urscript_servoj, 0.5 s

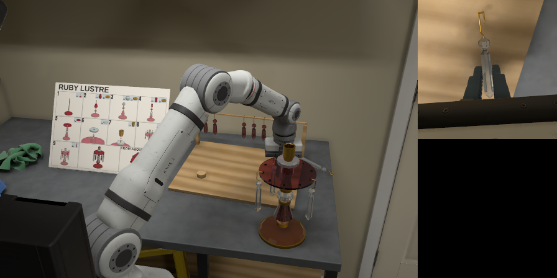R joints 33 44 78 1 56 139, 613 -346 859, 1 0 -100, 13 -99 0, 14. Torso joints 426. Camera -516 -348 1607, 85 18 -49, 20 -98 -2
servoj([0.5728, 0.7690, 1.3696, 0.0121, 0.9848, 2.4316])
rq_move(222)
set_torso([0.426])

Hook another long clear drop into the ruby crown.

servoj([0.6232, 0.6170, 1.6508, 0.0145, 0.8632, 1.8614])
rq_move(255)
